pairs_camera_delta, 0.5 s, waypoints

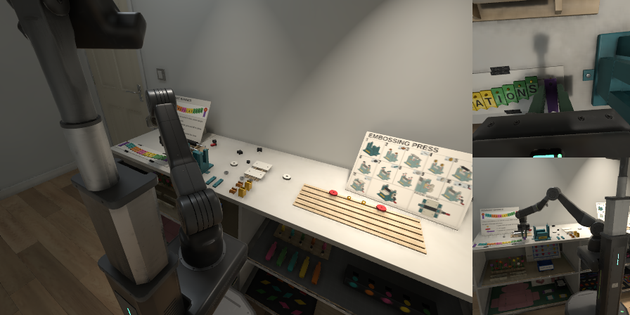R -386 -11 1273, -1 87 49, 85 26 -45, 21. Base. Camera 654, 1 -87 -49

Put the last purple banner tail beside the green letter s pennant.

position x=+0 y=+19 z=+11 grip=-21 | base forward=+0 left=+0 turn_left=+0.0
